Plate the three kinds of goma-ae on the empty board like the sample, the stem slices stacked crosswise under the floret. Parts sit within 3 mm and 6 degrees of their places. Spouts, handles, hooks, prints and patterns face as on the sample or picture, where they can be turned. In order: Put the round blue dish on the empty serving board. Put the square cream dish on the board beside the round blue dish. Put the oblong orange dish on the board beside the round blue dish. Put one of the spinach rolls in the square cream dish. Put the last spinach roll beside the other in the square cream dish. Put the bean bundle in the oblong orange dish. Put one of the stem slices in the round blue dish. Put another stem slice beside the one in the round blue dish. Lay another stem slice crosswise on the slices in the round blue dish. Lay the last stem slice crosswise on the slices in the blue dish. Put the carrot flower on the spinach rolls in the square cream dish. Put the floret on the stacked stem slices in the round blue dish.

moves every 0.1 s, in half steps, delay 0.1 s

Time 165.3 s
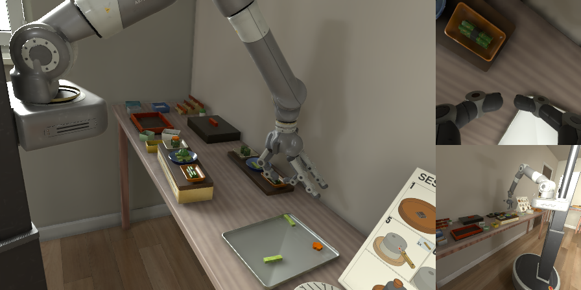C524 R561623470509600502584493446015t500480658i530625657m500518660r470622659e488482458

R508506468499466501500
R508506468497466500500
R507508469497464500500
R507508469497464500500
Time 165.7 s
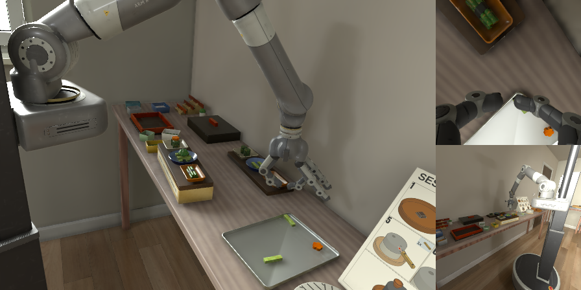C524 R563624464508600503595493471015t500480658i530625657m500518660r470622659e491483450

R507508469497464500500
R508510468496464498500
R507512469497464497500
R508512468499464499500
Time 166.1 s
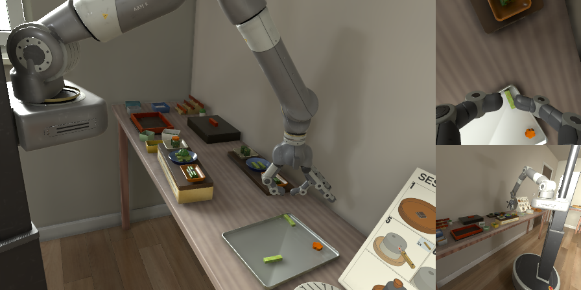C524 R565626457508600502600492499015t500480658i530625657m500518660r470622659e493485443

R508512468499466499500
R507514472499470499500
R504516477497472500500
R503516483497480500500
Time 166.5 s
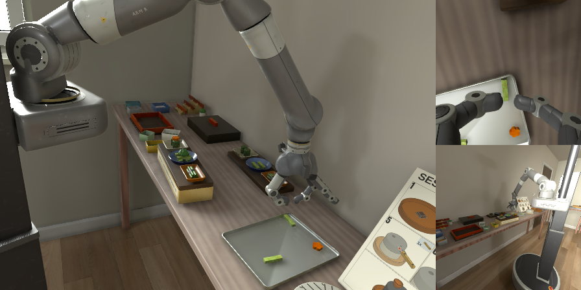C524 R566629450508600503597491525015t500480658i530625657m500518660r470622659e494488436

R503512489499490499500
R502508496
hold
R500500500500500500500
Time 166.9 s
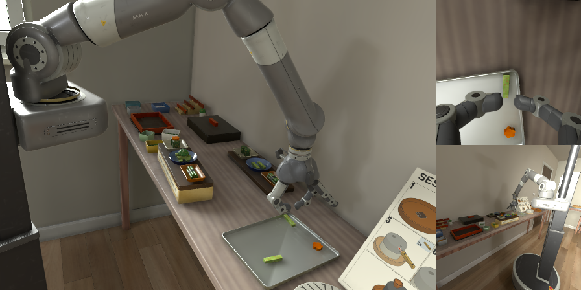C524 R567632447508600503593491534015t500480658i530625657m500518660r470622659e495490434

hold
hold
R499514501
R499528501501500499500
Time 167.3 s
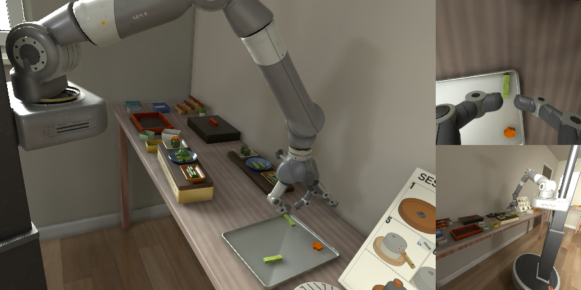C524 R567632447508600503593491534015t500480658i530625657m500518660r470622659e495490434

R499534499
R500530497
R500524500
R500516503
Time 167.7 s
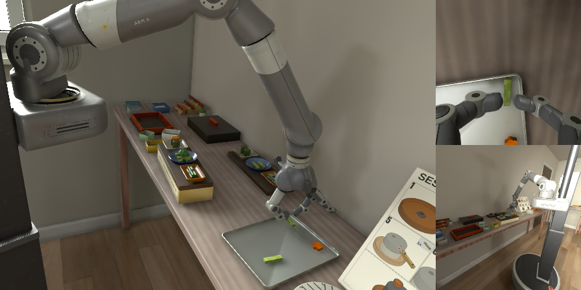C524 R567639447509600503593491534015t500480658i530625657m500518660r470622659e497495433

R499508501
hold
hold
Rt500505499m500496500r500502498
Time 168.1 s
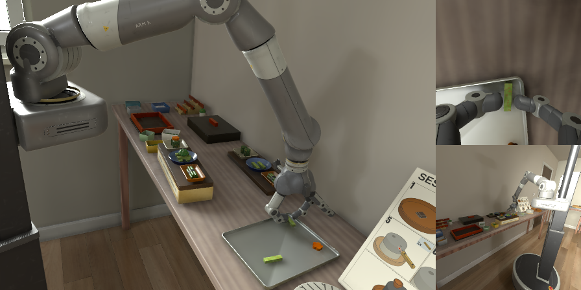C524 R567641447509600503593491534015t500480658i530625657m500518660r470622659e498496434

hold
Rt500505500m500495501
Rt500504500m500495500
Rt500503500m500495500
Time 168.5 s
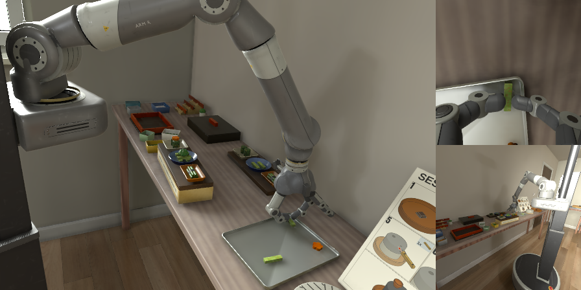C524 R567641447509600503593491534006t500484658i530625657m500514660r470622660e498496434

Rt500503500m500495500
Rt500500499i500498501m500498498r500502498
Ri500496503m500498498r500501499
Ri500495504r500499500
R500494500t500501499i500495504m500498499
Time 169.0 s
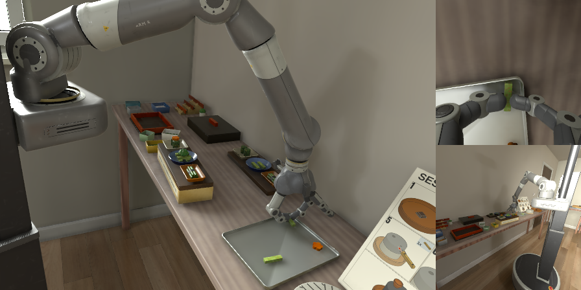C524 R567641447509600503593491534004t500485658i530622658m500512660r470621661e498496434

R500486500
R500478500i500496503r500503498
R500472500
R500468500
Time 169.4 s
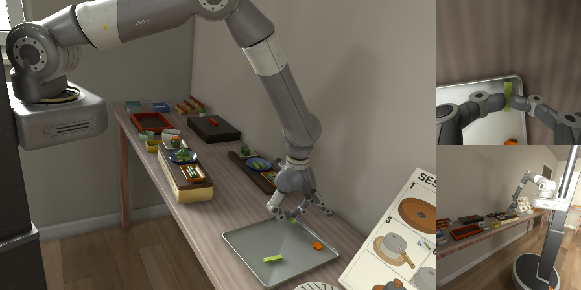C524 R567638447509600503593490534004t500485658i530618662m500512660r470615665e497494434

R500468500e490480490
R500480500e495488491
hold
hold
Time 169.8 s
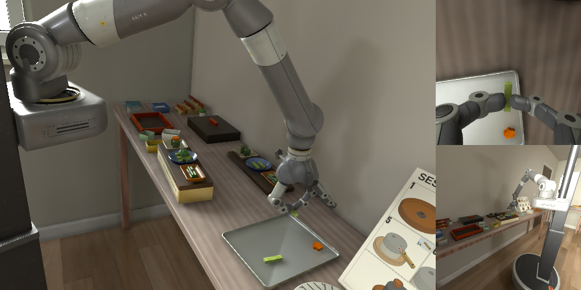C524 R567632447509600503593490534004t500485658i530616663m500512660r470618663e495490432

R500500500
R499498501
R497492508500496500500
R494486520500488500500
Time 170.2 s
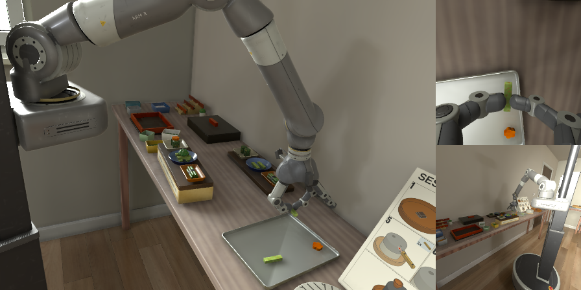C524 R567632447509600503593491534004t500485658i530616663m500512660r470618663e495490432

R486484538500478500500
R480486552500470500500
R478490562500466500500
R478494564499464501500
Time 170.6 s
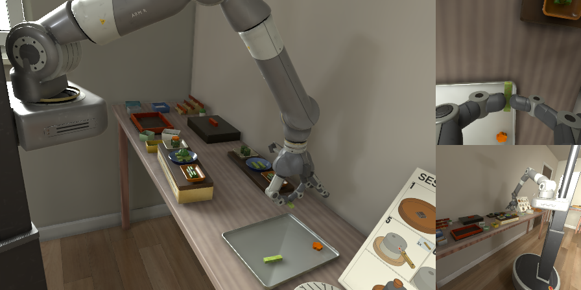C524 R564629455508600505587490548004t500485658i530616663m500512660r470618663e494487434

R478494564499462501500
R482492563501462501500
R484492562501462501500
R485494560500462500500
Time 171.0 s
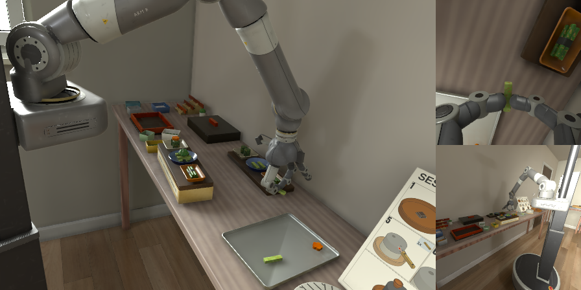C524 R559627469506600507570491571004t500485658i530616663m500512660r470618663e493486438

R487494562500462500500
R487494559500464500500
R488492560500462500500
R491492561501462501500
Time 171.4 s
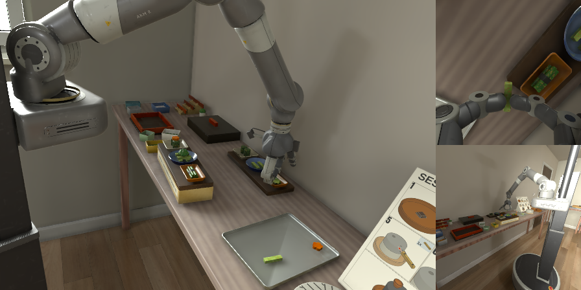C524 R556626483504600508546491588004t500485658i530616663m500512660r470618663e494487442

R492494562501462501500
R494494561500464500500
R492494562501464499500
R490494562501462499500
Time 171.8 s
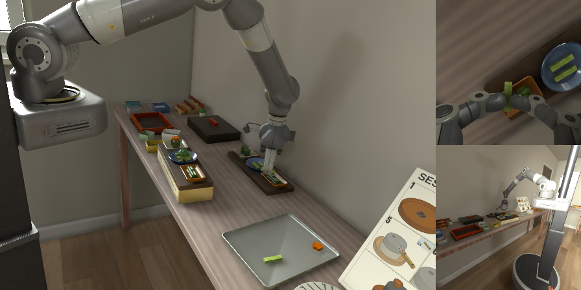C524 R555625496501600509519491598004t500485658i530616663m500512660r470618663e494489447

R491496563500462500500
R492496565500462500500
R492498568500462500500
R492496565500464500500
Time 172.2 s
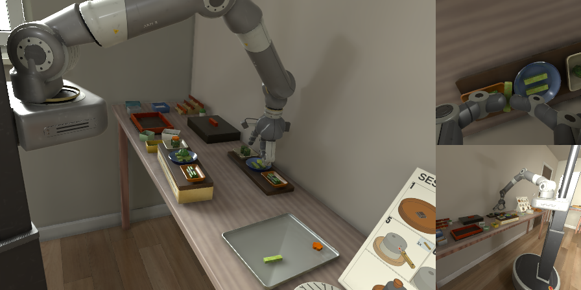C524 R552624510499600509490491599004t500485658i530616663m500512660r470618663e495493452

R491500563500466500500
R494504558501470499500
R494508544501480499500
R496510525500490500500
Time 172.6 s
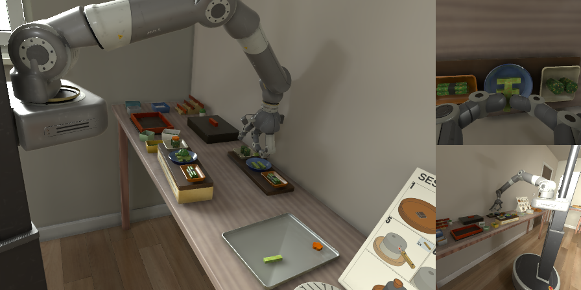C524 R551624524496600508464491593004t500485658i530616663m500512660r470618663e496499460

R498508510
hold
R500500500501500499500
hold
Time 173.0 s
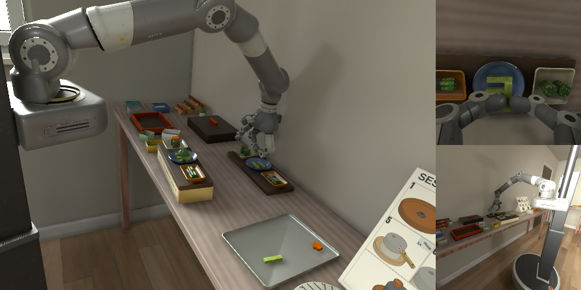C524 R550625527496600508460491591004t500485658i530616663m500512660r470618663e496502462

hold
R501512501
R501526501
R501534501
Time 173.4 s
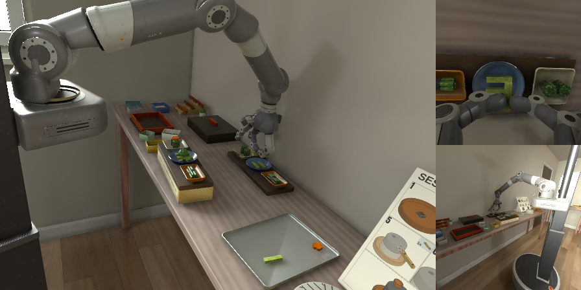C524 R550626527496600509460491591004t500485658i530616663m500512660r470618663e496502462

R500532500
R500522500
R500514500
R499508499
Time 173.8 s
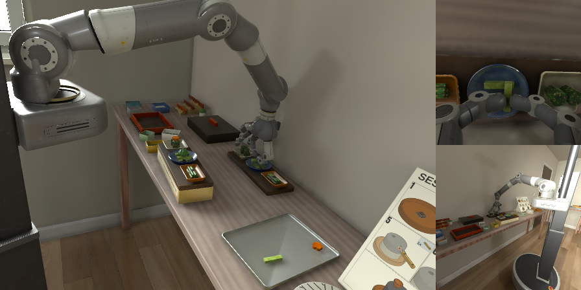C524 R550633528496600509460491591004t500485658i530616663m500512660r470618663e497506464

hold
hold
hold
Ri500499501m500499500r500501499
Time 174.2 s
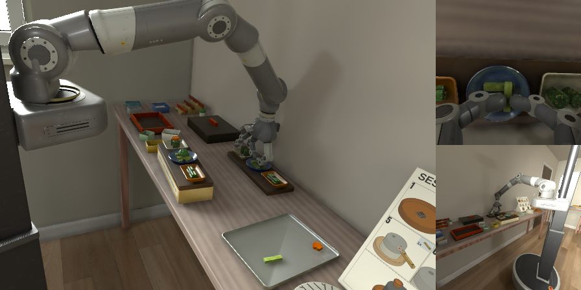C524 R550634527496600509460491591004t500485658i530616663m500512660r470618663e497507464

Rt500501500i500500501
R500498500t500499500i500501500m500501500r500501500
Rt500497500i500500499m500502500r500501499
Rt500496500i500499500m500504500
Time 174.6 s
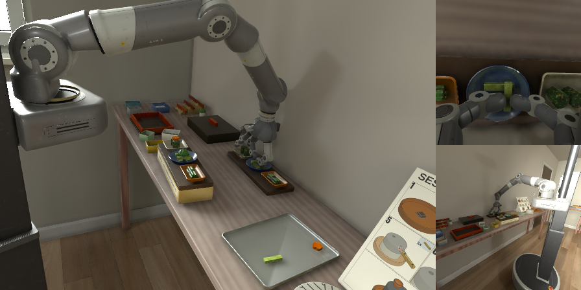C524 R550633527496600509460491591004t500484658i530618663m500512660r470617664e497507464

Rm500504500r500504497
Ri500508493r500505496
Ri500511491r500505495
Ri500514489r500504497
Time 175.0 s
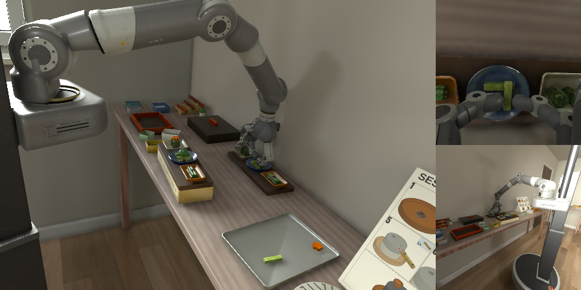C524 R550633527496600509460491591012t500481658i530613667m500516660r470621660e497507464

R500498500
R500496500r500504496
R500490500i500502498r500502498
R500484500
